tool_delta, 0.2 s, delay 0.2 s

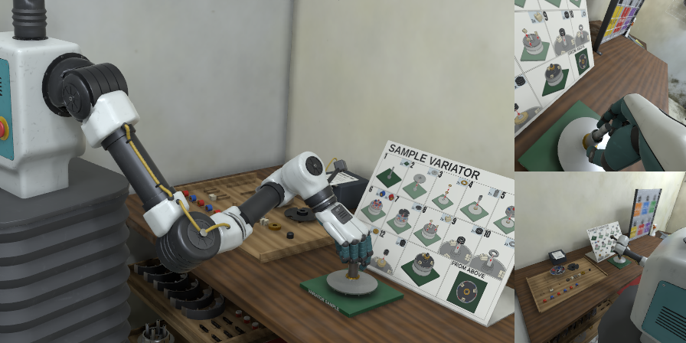R 234 684 1440, 15 98 15, 73 -1 -68, 17, tips 15 24 124, 15 70 125, 6 43 74, -10 40 66, -21 40 59. Base. Camera 761, 1 32 95, 100 -4 0

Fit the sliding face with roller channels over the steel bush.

R520488447501500497506t500494500i500506500m500500500r500500500l500499501 B500500500
